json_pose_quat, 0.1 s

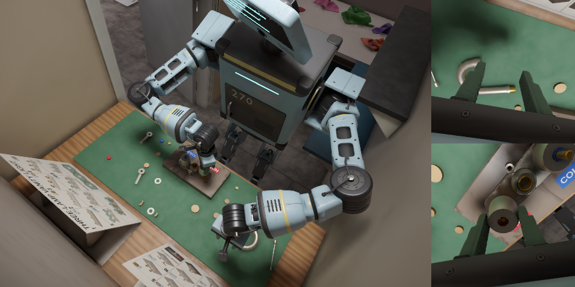R 325 -54 122, 0 0 -100, -59 -81 0, 41. L 522 186 143, 0 0 -100, 4 -100 0, 50. Base. Camera 785 244 1058, -51 -29 -81, -57 82 7
{"right": {"position": [0.325, -0.054, 0.122], "rotation": [0.001, -0.950, 0.312, -0.001], "gripper": 0.041}, "left": {"position": [0.522, 0.186, 0.143], "rotation": [0.002, 1.000, 0.021, 0.002], "gripper": 0.050}, "base": [0.000, 0.000, 0.000]}

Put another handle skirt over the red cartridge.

{"right": {"position": [0.325, -0.054, 0.117], "rotation": [0.001, -0.950, 0.312, -0.002], "gripper": 0.035}}
